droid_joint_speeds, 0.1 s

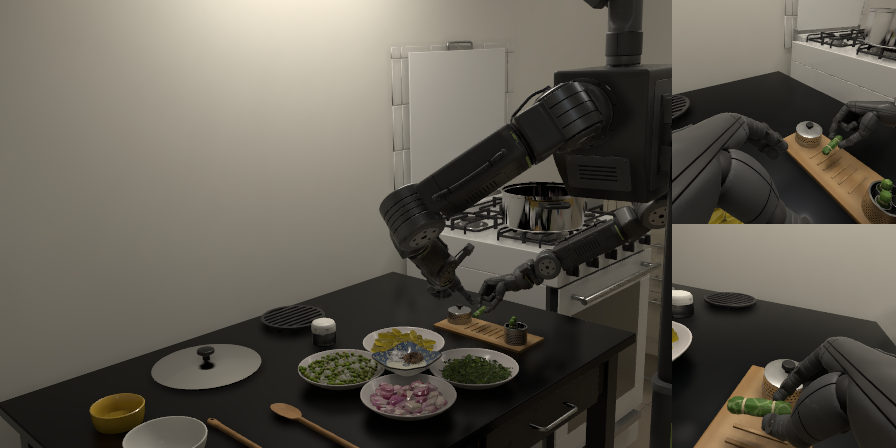R joints -1 36 -33 78 36 -3 40, 459 -219 63, 25 54 -80, 97 -20 16, 5, tips 13 26 104, 14 50 105, 6 37 58, -8 34 51, -18 33 47. L joints 54 33 -104 93 21 -9 92, 416 -28 159, -28 -60 -75, -90 43 0, 72, tips 12 3 105, 20 -81 105, 5 -82 105, -8 -34 55, -18 -33 50. Torso joints 907. Base. Camera -425 1407 728, 63 -74 -23, -77 -64 -4

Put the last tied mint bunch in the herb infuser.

[-0.03, 0.46, -0.44, 0.29, -0.60, 0.79, -0.52, 1.00, -0.003, 0.018, -0.001, 0.000, 0.000, 0.000, 0.000, 0.000, 0.000, 0.000, 0.000, 0.000, -0.003, 0.002, -0.010, 0.00, 0.00, 0.00, 0.00, 0.00, 0.00, 0.00, 0.11, 0.000, 0.000, 0.000, 0.000, 0.000, 0.000, 0.000, 0.000, 0.000, 0.000, 0.000, 0.000, 0.000, 0.000, 0.000, 0.000, 0.000, 0.000, 0.00]
